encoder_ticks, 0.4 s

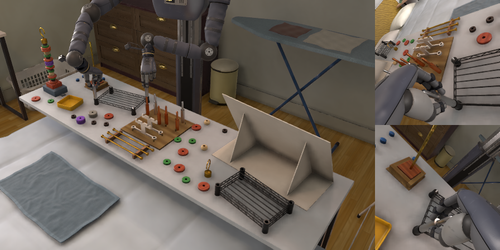R joints 66 29 -87 45 97 -102 -155, 516 -305 103, 0 0 -100, -99 16 0, 9, tips 15 34 124, 24 57 125, 6 60 125, -10 43 58, -22 41 53. L joints 24 0 -68 96 -16 -104 84, 410 -62 104, 0 0 -100, -94 -35 0, 9, tips 15 -35 124, 24 -58 125, 6 -60 125, -10 -43 57, -22 -42 51. Torso joints 816. Base. Camera 1906 650 982, -78 -26 -57, -31 95 0
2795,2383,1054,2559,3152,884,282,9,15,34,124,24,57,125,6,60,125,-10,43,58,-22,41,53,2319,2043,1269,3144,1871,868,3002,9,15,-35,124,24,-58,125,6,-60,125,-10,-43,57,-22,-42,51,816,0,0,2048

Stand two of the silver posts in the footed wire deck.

2734,2495,1156,2630,3290,1034,641,0,15,37,123,23,57,125,6,57,124,-10,42,59,-22,41,53,2398,2212,1208,3255,2082,1146,2702,0,15,-42,122,23,-55,124,6,-55,123,-10,-43,56,-22,-42,51,816,0,0,2048
